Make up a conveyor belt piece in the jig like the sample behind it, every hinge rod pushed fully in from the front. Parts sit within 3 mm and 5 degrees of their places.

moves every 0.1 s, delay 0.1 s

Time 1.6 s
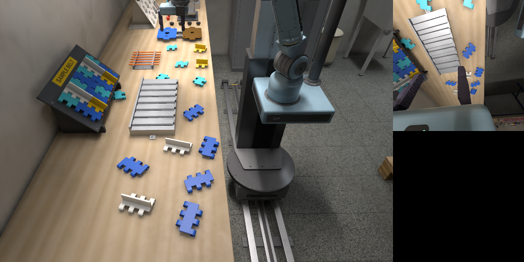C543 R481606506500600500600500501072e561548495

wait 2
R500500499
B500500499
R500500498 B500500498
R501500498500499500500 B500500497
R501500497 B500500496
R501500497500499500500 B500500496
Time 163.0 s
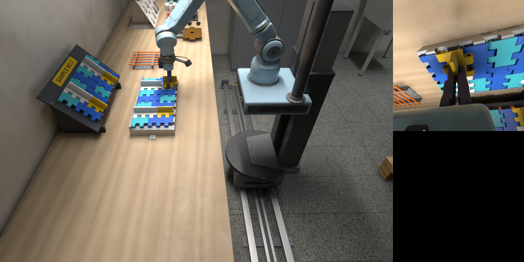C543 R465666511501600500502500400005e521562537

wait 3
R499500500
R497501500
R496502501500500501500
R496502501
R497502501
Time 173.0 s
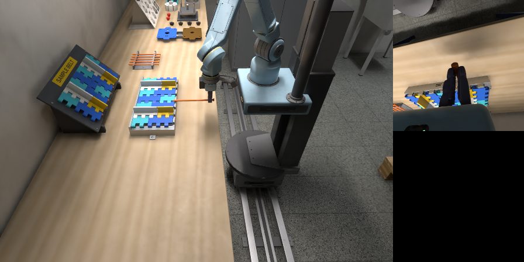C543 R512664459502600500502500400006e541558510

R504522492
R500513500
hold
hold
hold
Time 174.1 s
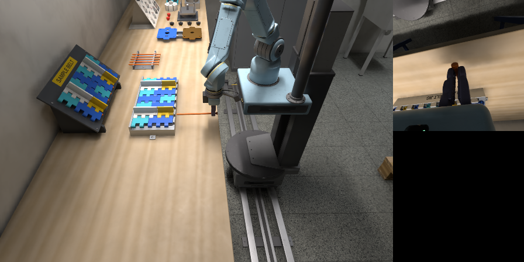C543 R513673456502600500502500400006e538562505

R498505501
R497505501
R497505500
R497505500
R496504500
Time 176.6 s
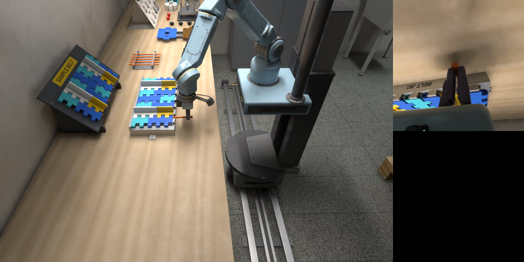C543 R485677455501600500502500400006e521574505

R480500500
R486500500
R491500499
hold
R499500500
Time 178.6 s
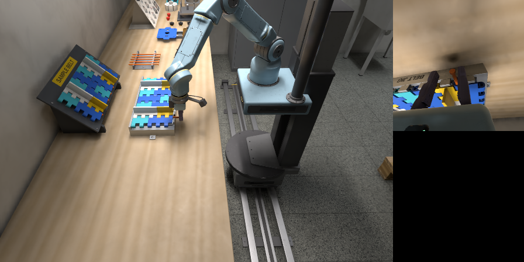C543 R482677454501600500502500400039e521575504

R508500507
R503500510
R496500508500500499500
R491500504
R487500501
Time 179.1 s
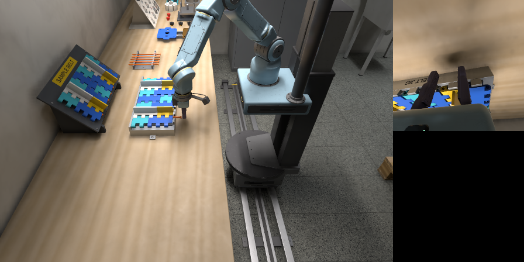C543 R482677457501600500502500400039e521573506

R487501500
R487501500
R489500500
R491500500
R494500500
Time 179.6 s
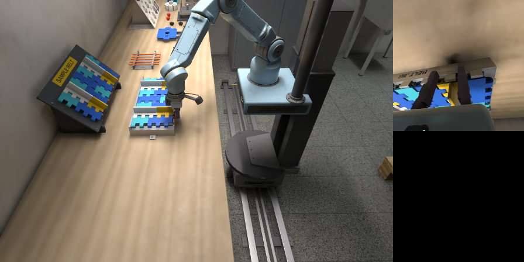C543 R476677457502600500502500400039e518576506

R497500500
R499500500
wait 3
R499500500
R498500500
R498500500
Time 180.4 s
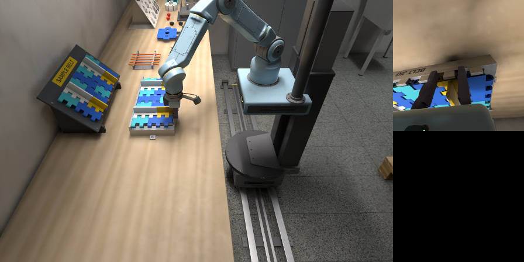C543 R475677457502600500502500400039e517577506

R497500500
R500500500
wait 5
R505498500
R510494500
R509483501
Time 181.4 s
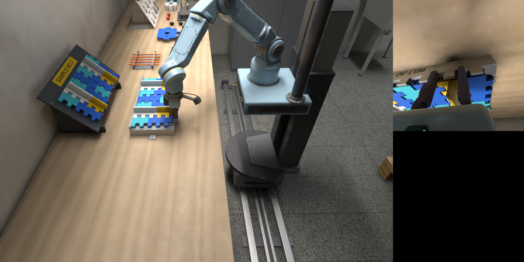C543 R476676457502600500502500400039e519575507

R502472505
R495465521
R490467538
R486478552
R484492558
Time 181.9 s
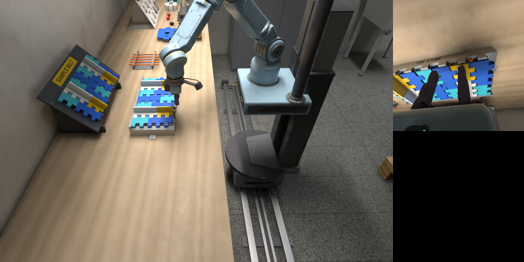C543 R475661469501600500502500400039e524565518

R483499560
R484500560
R483500562500500501500
R483501561
R484500561
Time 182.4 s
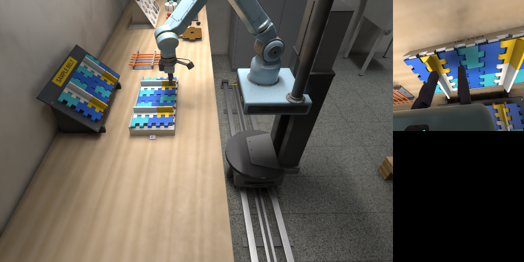C543 R466660501501600500502500400039e523561536

R484500561
R484500560
R484500560
R483500561
R483500561e493506532
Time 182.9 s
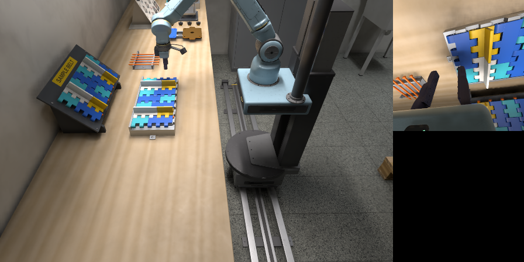C543 R457660535501600500502500400039e521562551

R484500560
R484500561
R484500559
R483500560
R483500562
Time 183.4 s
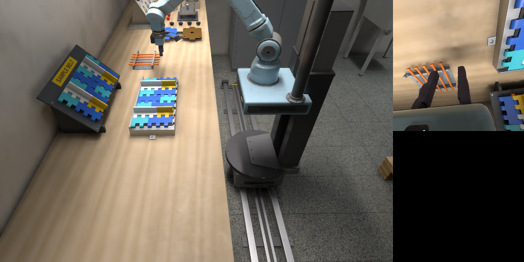C543 R448660567501600499502499400039e517567568

R484501561
R484502561
R484507558
R487521547
R491534533
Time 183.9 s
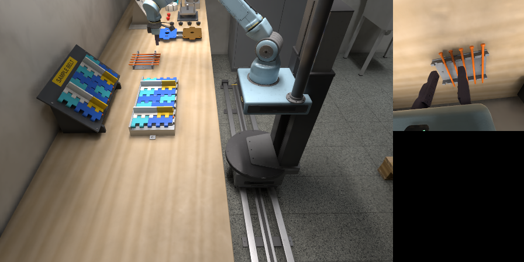C543 R439663600501600499502499400039e510580583

R495533517
R499524505
R500512500
hold
hold
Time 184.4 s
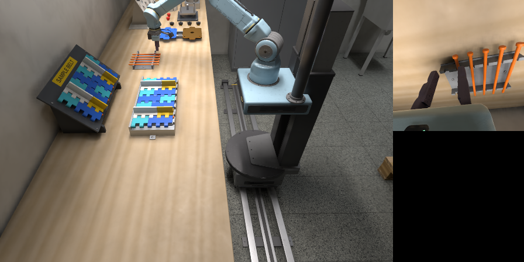C543 R437676606501600500502499400039e507586586

hold
hold
R500504499500501501477
R500509499
R500515499
R499517499
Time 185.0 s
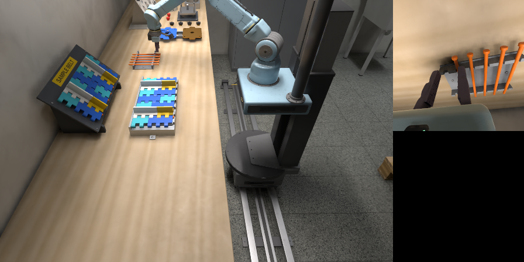C543 R437678606500600500501500400024e506587587

R499513499
R500508499
hold
hold
hold
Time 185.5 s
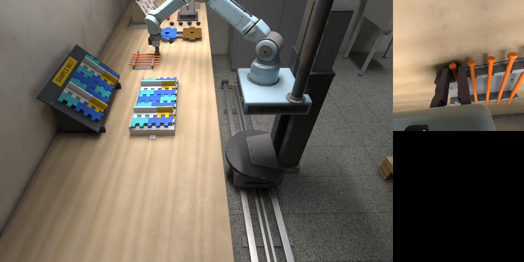C543 R437683605500600500501500400016e505589587

R500500501500500500484
R500500502
R500500502
hold
hold
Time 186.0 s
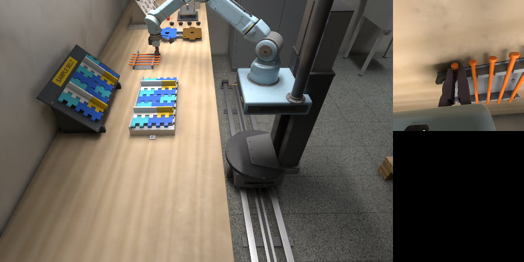C543 R437683606500600500501500400006e505590587

R500485500
R501468498
R505453491
R511449480
R520463464
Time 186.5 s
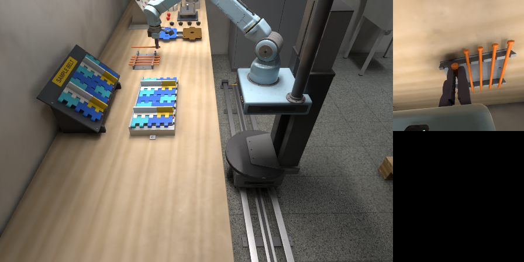C543 R440665602500600500501500400006e511579583

R527481451e524466478
R529493445
R530498444
R531501442
R531501443
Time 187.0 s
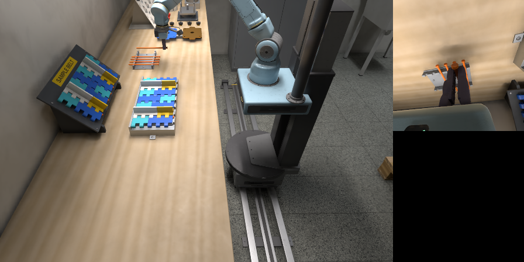C543 R455660573500600500501500400006e523563568

R531500443
R531500443
R531500443
R531500443
R531500443
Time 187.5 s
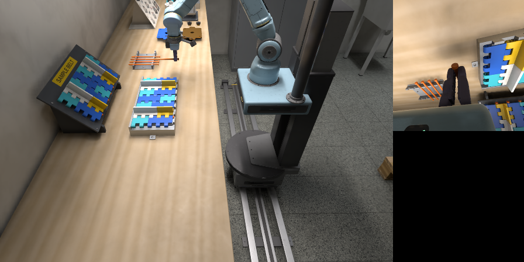C543 R473660542500600500501500400006e532554553

R531500443
R531500443
R531500443
R531500443
R530500443
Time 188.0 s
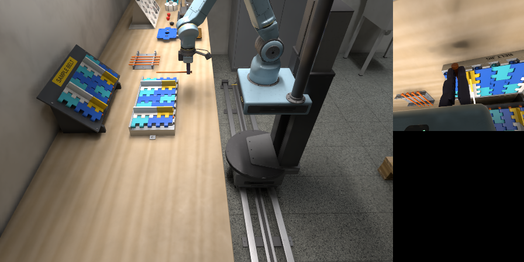C543 R490660510500600500501500400006e540551539

R530500443
R531500443
R532501443
R531503444500499499500
R527513449
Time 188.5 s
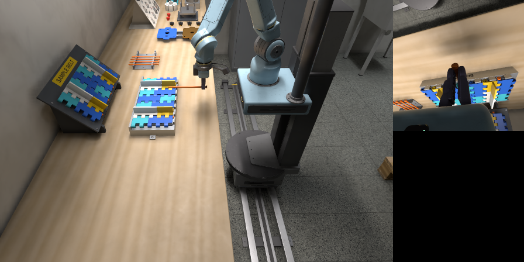C543 R507661480500600500502500400006e543552524

R522523459
R513527476
R504523492
R500514500
hold
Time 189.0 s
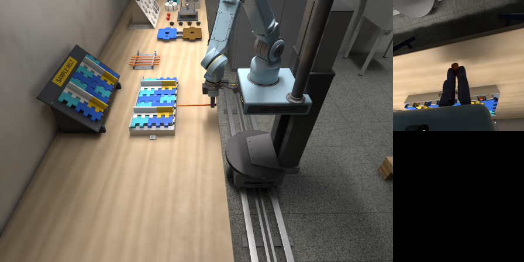C543 R513672468501600500502500400006e539558513

hold
hold
hold
R499501500
R499503500
R499505500
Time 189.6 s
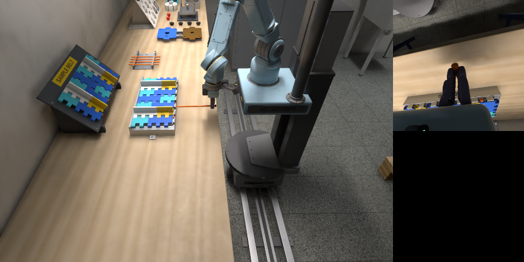C543 R513673468501600500502500400006e538558513

R500505500
R499505500
R499505501
R498505500
R497504500
